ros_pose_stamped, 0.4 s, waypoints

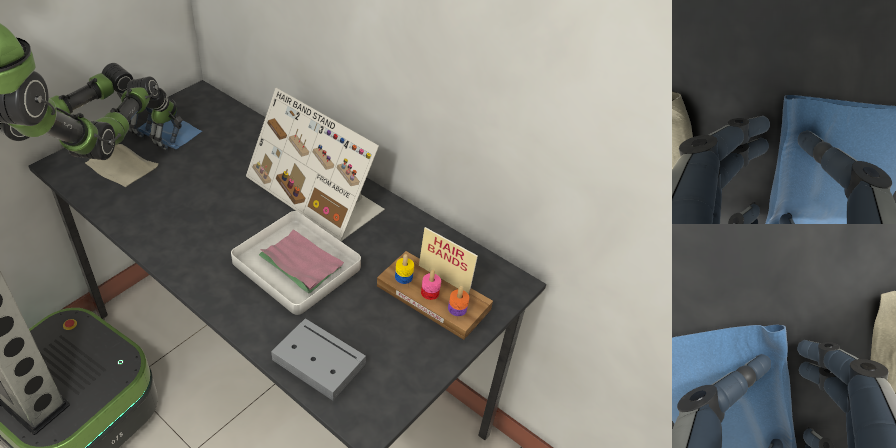R 651 39 800, -9 0 -100, -100 0 9, 26, tips 0 -21 145, 12 21 147, -12 22 147. L 650 159 799, -9 -1 -100, 99 7 -9, 27, tips 0 22 145, 12 -22 147, -12 -22 147. Base. Camera -522 -1558 2214, 58 44 -69, 60 -80 0
right_pose: {position: {x: 0.6512, y: 0.0386, z: 0.7996}, orientation: {x: 0.708, y: -0.705, z: -0.032, w: 0.030}}
right_gripper: {position: 0.0257}
right_thumb: {thumb_x: 0.0000, thumb_y: -0.0213, thumb_z: 0.1453}
right_index: {index_x: 0.0115, index_y: 0.0215, index_z: 0.1468}
right_middle: {middle_x: -0.0115, middle_y: 0.0215, middle_z: 0.1465}
left_pose: {position: {x: 0.6499, y: 0.1591, z: 0.7995}, orientation: {x: -0.681, y: -0.731, z: 0.033, w: 0.028}}
left_gripper: {position: 0.0268}
left_thumb: {thumb_x: 0.0000, thumb_y: 0.0220, thumb_z: 0.1451}
left_index: {index_x: 0.0115, index_y: -0.0220, index_z: 0.1469}
left_middle: {middle_x: -0.0115, middle_y: -0.0219, middle_z: 0.1466}
base: {forward: 0.0000, left: 0.0000, turn_left: 0.000}

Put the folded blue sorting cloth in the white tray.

right_pose: {position: {x: 0.6549, y: 0.0386, z: 0.7977}, orientation: {x: 0.708, y: -0.705, z: -0.033, w: 0.031}}
right_gripper: {position: 0.0320}
right_thumb: {thumb_x: 0.0000, thumb_y: -0.0271, thumb_z: 0.1469}
right_index: {index_x: 0.0115, index_y: 0.0214, index_z: 0.1469}
right_middle: {middle_x: -0.0115, middle_y: 0.0216, middle_z: 0.1465}
left_pose: {position: {x: 0.6536, y: 0.1599, z: 0.7976}, orientation: {x: -0.682, y: -0.730, z: 0.035, w: 0.030}}
left_gripper: {position: 0.0319}
left_thumb: {thumb_x: 0.0000, thumb_y: 0.0272, thumb_z: 0.1471}
left_index: {index_x: 0.0115, index_y: -0.0219, index_z: 0.1470}
left_middle: {middle_x: -0.0115, middle_y: -0.0217, middle_z: 0.1466}
base: {forward: 0.0001, left: -0.0002, turn_left: 0.000}
